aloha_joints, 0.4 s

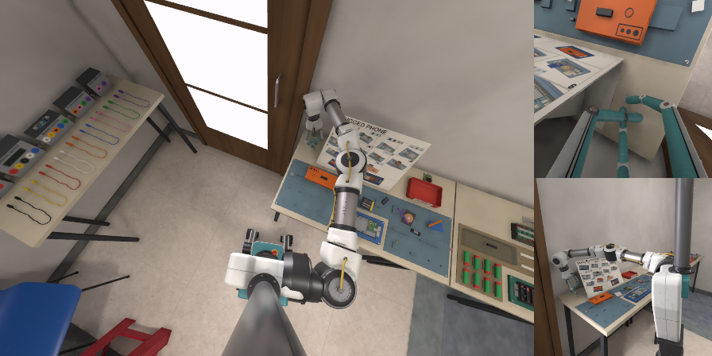R joints 103 11 -118 33 -78 97 137, 714 -191 43, -16 -30 -94, 44 83 -34, 27, tips 0 34 176, 11 6 200, -11 7 200. Torso joints 271. Base. Camera 127 4 946, 35 6 -93, 15 -99 0
[1.804, 0.191, -2.051, 0.579, -1.361, 1.688, 2.389, 0.15, 0.000, 0.034, 0.176, 0.011, 0.006, 0.200, -0.011, 0.007, 0.200, 0.271, 0.000, 0.000, 0.000]

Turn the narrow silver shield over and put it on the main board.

[1.782, 0.216, -2.054, 0.619, -1.371, 1.653, 2.410, 0.15, 0.000, 0.033, 0.177, 0.010, 0.006, 0.199, -0.011, 0.006, 0.200, 0.271, 0.000, 0.000, 0.000]
